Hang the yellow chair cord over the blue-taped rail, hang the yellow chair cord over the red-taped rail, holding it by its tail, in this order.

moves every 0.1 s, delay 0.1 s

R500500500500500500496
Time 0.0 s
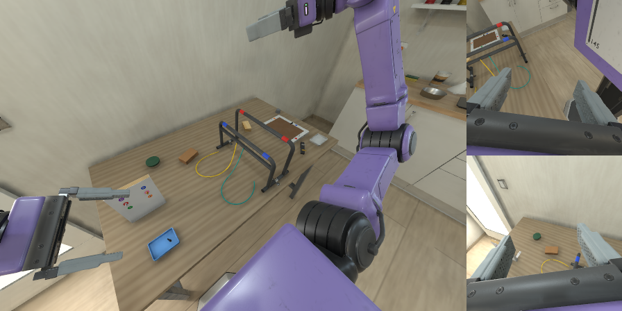C547 R510516371414537535536496593094e594565322 L448573277583546530515533407094e375566183

R496509503498504499500
R489523507495509498492
R481538511492515497500
R476547514490519497496
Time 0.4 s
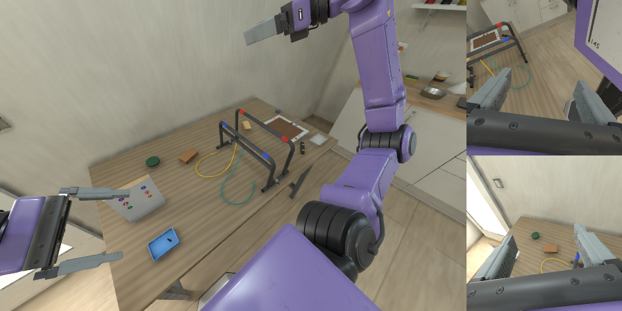C547 R508520372416539538541498591086e594566322 L448573277583546530515533407094e375566183

R474552515490521497500
R473554516489522496497
R474555515489522496500
R474555515489522496496
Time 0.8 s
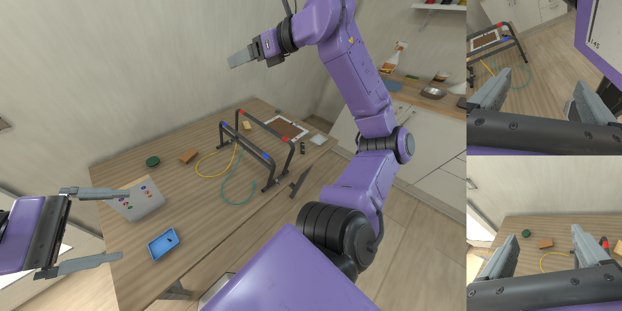C547 R500536378428547551561506579079e595568322 L448573277583546530515533407094e375566183

R474556514489522496500
R473556514489522496496
R474556514489523496500
R474555514489523496496
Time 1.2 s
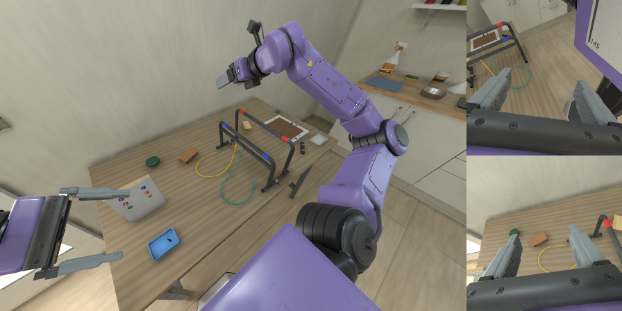C547 R492554382445557560579512561071e591566325 L448573277583547530515533407094e375566183

R474555514489523496500
R475555513489522496496
R475555513489522496500
R475555513489522496496e457490522
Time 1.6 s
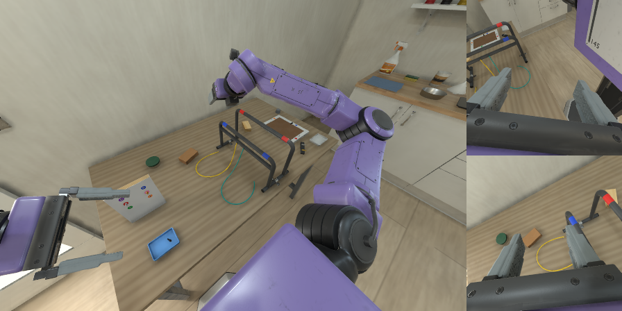C547 R483572387463567564592514537063e582561331 L448573277583547530515533407094e375566183

R475555513489523496500
R474556512489523496496
R474555511489522496500
R474555511489522496497
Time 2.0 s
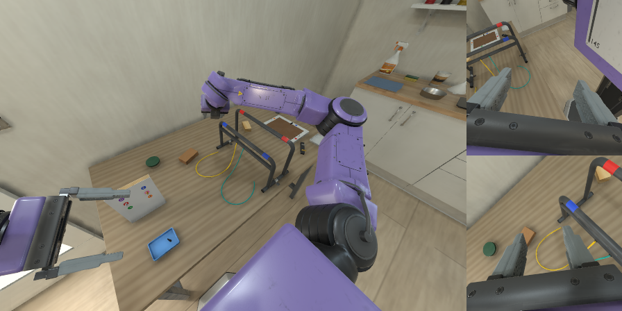C547 R475590391483577562598513511055e568558338 L448573277583547530515533407094e375566183

R474554511489522496500
R474555510489522496496
R475555510489522496500
R478555510489522496496
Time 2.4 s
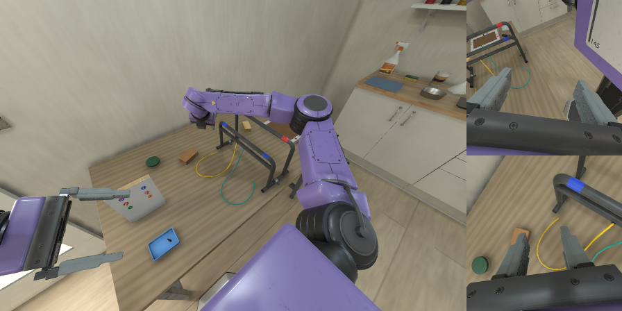C547 R467608395501584554599508485048e550559343 L448573277583547530515533407094e375566183

R482556511490521497500
R486558512491518497496
R492561514493513498500
R497563516496507499496
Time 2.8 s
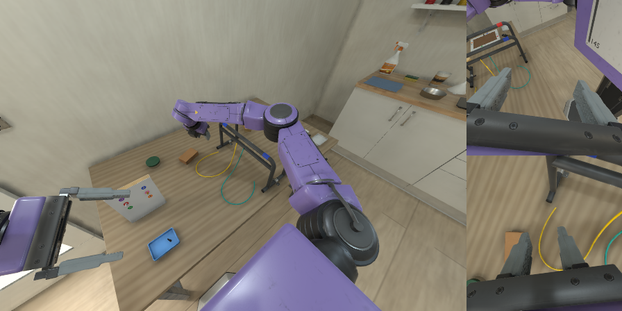C547 R461626399516590542593501463040e531565343 L448573277583547530515533407094e375566183

R502559516
R506551515
R506536511500500501500
hold
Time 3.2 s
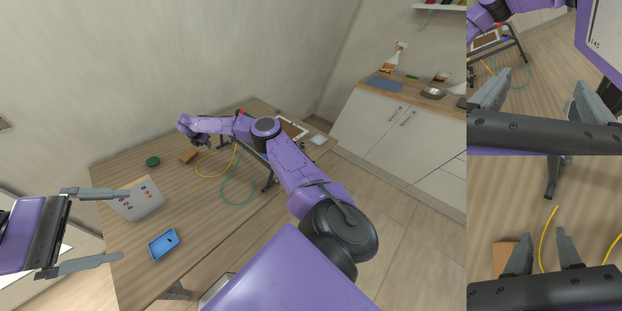C547 R461645403518590539591499459036e523575342 L448573277583547530515533407094e375566183

R502508503
hold
hold
hold
R502510503500499500500
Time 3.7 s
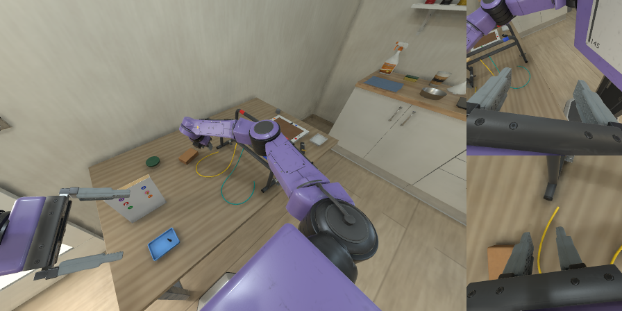C547 R462648405518591539591500459036e523578342 L448573277583546530515533407094e375566183

R503520506
R504528509500498500500
R505530510
R505529510
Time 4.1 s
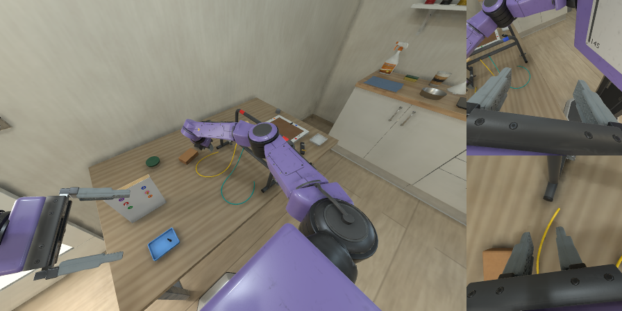C547 R463653406517591539591500460036e522581342 L448573277583546530515533407094e375566183

R505526508
R504522507
R504519505
R503514505
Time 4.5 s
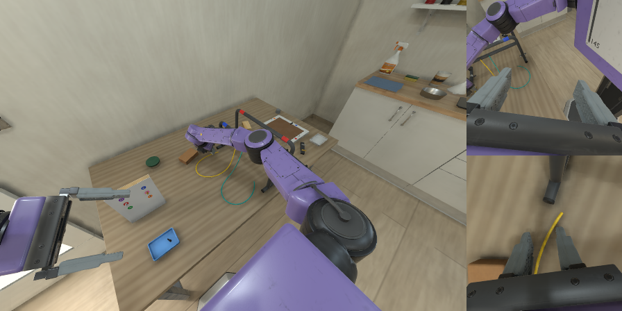C547 R464662409517591539592500460036e519586340 L448573277583546530515533407094e375566183

R502511503
hold
hold
hold
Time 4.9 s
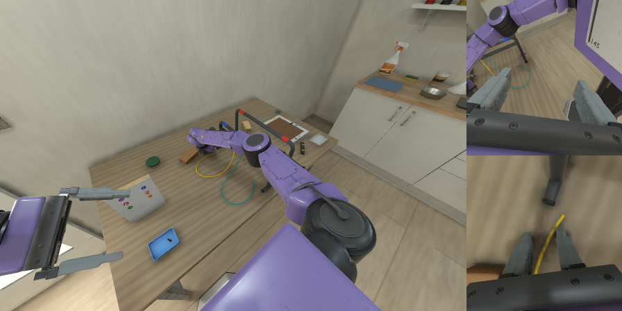C547 R465665410517591539592500460036e518588339 L448573277583546530515533407094e375566183

hold
R501503501500500500464
hold
hold
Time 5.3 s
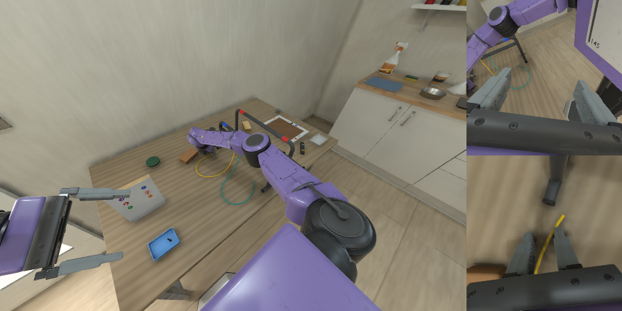C547 R465665410517590539592500460015e518589339 L448573277583546530515533407094e375566183

R501503501
R501502500
R499495498
R497486496
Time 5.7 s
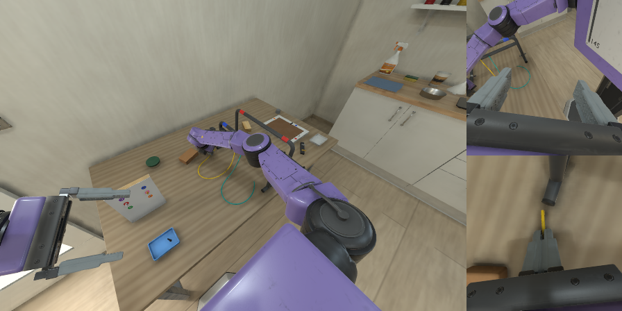C547 R465665410517590539592500460003e518588339 L448573277583546530515533407094e375566183

R495474492
R493465490
R493462488
R493464489
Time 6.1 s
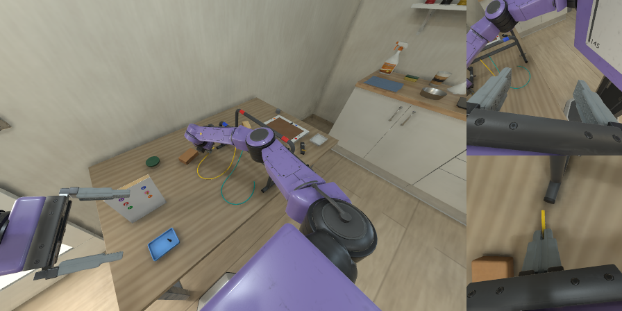C547 R463657408517590539592500461003e521584341 L448573277583546530515533407094e375566183

R495475492
hold
hold
hold
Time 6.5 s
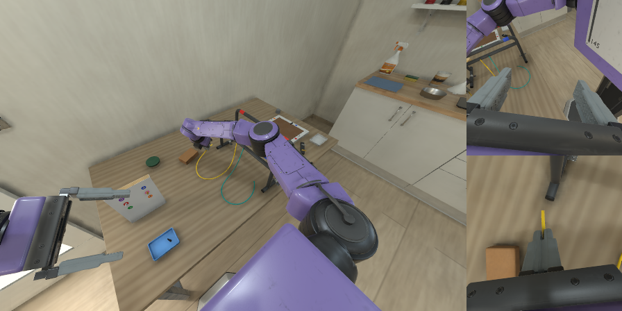C547 R462650405517590539592500460003e522579342 L448573277583546530515533407094e375566183

R500499500
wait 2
R505483496500501501500e515493503
R511465492500503503500
R517447488500505505500
